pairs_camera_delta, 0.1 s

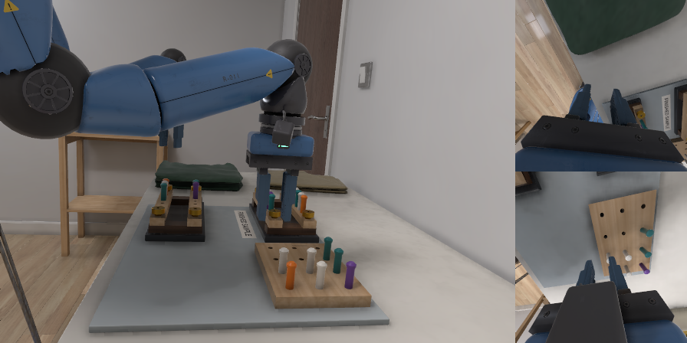R 26 63 590, -8 98 18, 99 5 16, 29. L -250 -83 1073, -7 98 18, 93 13 -35, 38. Base. Camera 1067, 7 -98 -18

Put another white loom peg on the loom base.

R: position x=+15 y=+21 z=-12 rotation rx=-0.2 ry=+0.1 rz=-0.3 | L: position x=+0 y=+0 z=+0 | base forward=+0 left=+0 turn_left=+0.0
